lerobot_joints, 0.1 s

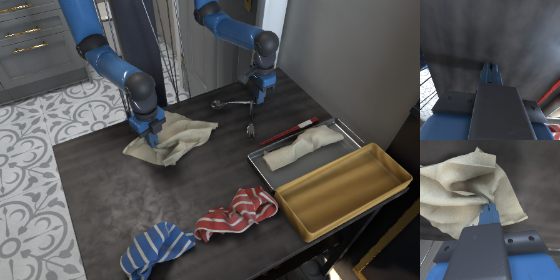R joints -11 2 102 0 -105 -8, 439 -148 23, 0 0 -100, 32 -95 0, 2. L joints 8 -2 106 0 -103 82, 417 260 14, 0 0 -100, 100 -1 0, 5. Torso joints 650. Base. Camera 1104 -284 790, -58 30 -76, 46 89 -1
{"right_j1.pos": -10.6, "right_j2.pos": 2.0, "right_j3.pos": 102.4, "right_j4.pos": 0.1, "right_j5.pos": -104.7, "right_j6.pos": -7.8, "right_grip.pos": 2, "left_j1.pos": 7.5, "left_j2.pos": -2.3, "left_j3.pos": 105.7, "left_j4.pos": 0.1, "left_j5.pos": -103.2, "left_j6.pos": 82.2, "left_grip.pos": 5, "t1.pos": 650.1, "forward.pos": 0.0, "left.pos": 0.0, "turn_left.pos": 0.0}

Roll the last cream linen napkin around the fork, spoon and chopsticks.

{"right_j1.pos": -10.7, "right_j2.pos": 2.1, "right_j3.pos": 102.3, "right_j4.pos": 0.1, "right_j5.pos": -104.7, "right_j6.pos": -7.6, "right_grip.pos": 4, "left_j1.pos": 7.6, "left_j2.pos": -2.4, "left_j3.pos": 105.2, "left_j4.pos": 0.0, "left_j5.pos": -102.8, "left_j6.pos": 82.2, "left_grip.pos": 8, "t1.pos": 649.8, "forward.pos": -0.1, "left.pos": 0.0, "turn_left.pos": 0.0}
